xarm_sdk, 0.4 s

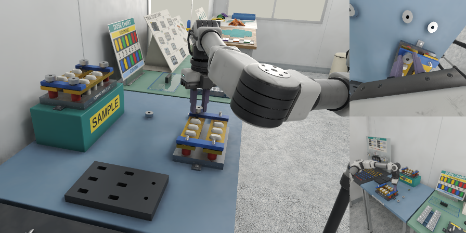R 639 -109 79, 0 0 -100, -87 -49 0, 25. Base. Camera 596 683 429, 13 -89 -44, -99 -16 4
arm.set_servo_cartesian([639.1, -109.0, 79.2, -179.7, 0.1, -60.6])
arm.set_gripper_position(195)
base.move(0.0, 0.0, 0.0)

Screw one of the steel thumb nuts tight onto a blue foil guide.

arm.set_servo_cartesian([639.1, -109.9, 79.1, -180.2, 0.5, -113.6])
arm.set_gripper_position(2)
base.move(-0.2, -0.2, 0.0)
